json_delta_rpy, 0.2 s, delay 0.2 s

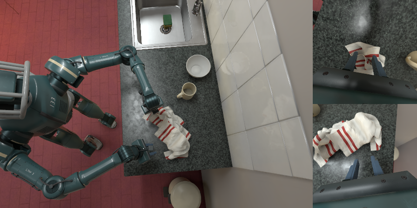R 600 119 107, 39 38 -84, 82 -56 12, 35. L 485 313 88, -4 6 -100, 52 85 3, 42. Camera 641 109 1153, -14 22 -97, 86 52 -1

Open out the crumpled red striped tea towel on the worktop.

{"right": {"position": {"x": 16.6, "y": 2.7, "z": -12.1}, "rotation": {"roll": 2.4, "pitch": 1.0, "yaw": -8.2}, "grip": 0.29}, "left": {"position": {"x": -10.2, "y": -17.4, "z": -5.9}, "rotation": {"roll": -0.6, "pitch": -0.6, "yaw": 7.3}, "grip": 0.34}}
